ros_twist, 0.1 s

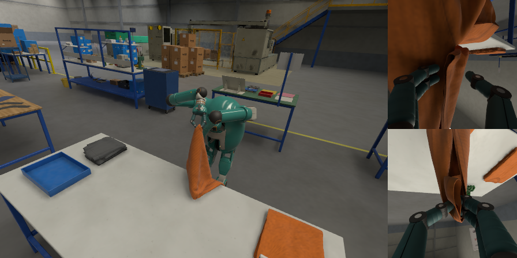R 541 58 418, 61 28 -74, -35 93 6, 0, tips 0 -4 141, 12 6 144, -12 6 145. L 454 67 104, 74 63 -25, -63 77 8, 49, tips 0 34 146, 12 -32 146, -12 -33 146. Base. Camera 1418 522 909, -78 -44 -45, -51 86 5

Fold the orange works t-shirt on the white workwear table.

right_twist: {linear: {x: 0.000, y: 0.000, z: 0.000}, angular: {x: 0.00, y: 0.00, z: 0.00}}
right_gripper: {position: 0.000}
right_thumb: {thumb_x: 0.000, thumb_y: 0.000, thumb_z: 0.000}
right_index: {index_x: 0.000, index_y: 0.000, index_z: 0.000}
right_middle: {middle_x: 0.000, middle_y: 0.000, middle_z: 0.000}
left_twist: {linear: {x: 0.011, y: 0.010, z: -0.001}, angular: {x: 0.00, y: 0.00, z: 0.00}}
left_gripper: {position: 0.050}
left_thumb: {thumb_x: 0.000, thumb_y: 0.000, thumb_z: 0.000}
left_index: {index_x: 0.000, index_y: 0.000, index_z: 0.000}
left_middle: {middle_x: 0.000, middle_y: 0.000, middle_z: 0.000}
cmd_vel: {linear: {x: 0.000, y: 0.000}, angular: {z: 0.00}}
